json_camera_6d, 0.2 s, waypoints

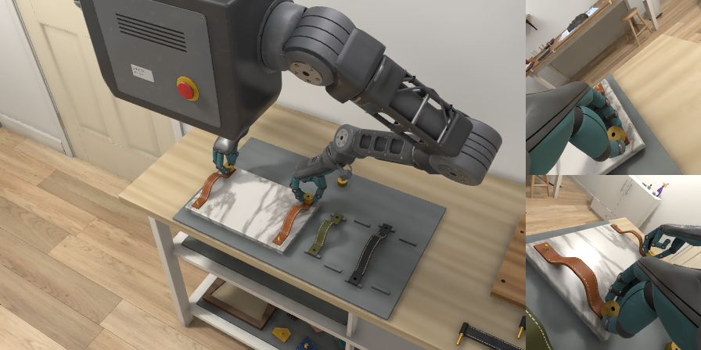R 121 57 1447, 5 73 68, -96 -16 24, 19, tips 15 30 124, 24 64 125, 6 64 125, -10 43 56. L -96 -31 1557, 8 72 69, 59 -59 55, 19, tips 16 -30 125, 24 -64 125, 6 -65 125, -11 -43 56. Base. Camera 1094, -6 -73 -69
{"right": {"position": [0.121, 0.057, 1.447], "rotation": [-0.284, 0.664, -0.692, -0.957, -0.155, 0.244], "gripper": 0.019, "thumb": [0.015, 0.030, 0.124], "index": [0.024, 0.064, 0.125], "middle": [0.006, 0.064, 0.125], "ring": [-0.010, 0.043, 0.056]}, "left": {"position": [-0.096, -0.031, 1.557], "rotation": [-0.805, -0.364, 0.469, 0.589, -0.590, 0.553], "gripper": 0.019, "thumb": [0.016, -0.030, 0.125], "index": [0.024, -0.064, 0.125], "middle": [0.006, -0.065, 0.125], "ring": [-0.011, -0.043, 0.056]}, "base": [0.000, 0.000, 0.000]}

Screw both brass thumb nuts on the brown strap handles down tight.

{"right": {"position": [0.119, 0.057, 1.446], "rotation": [-0.802, 0.438, -0.406, -0.595, -0.528, 0.606], "gripper": 0.005, "thumb": [0.017, 0.039, 0.121], "index": [0.023, 0.061, 0.125], "middle": [0.006, 0.059, 0.123], "ring": [-0.010, 0.043, 0.056]}, "left": {"position": [-0.096, -0.029, 1.555], "rotation": [-0.236, -0.658, 0.715, 0.969, -0.211, 0.125], "gripper": 0.004, "thumb": [0.015, -0.041, 0.122], "index": [0.023, -0.061, 0.124], "middle": [0.006, -0.060, 0.123], "ring": [-0.011, -0.043, 0.056]}, "base": [0.000, 0.000, 0.000]}
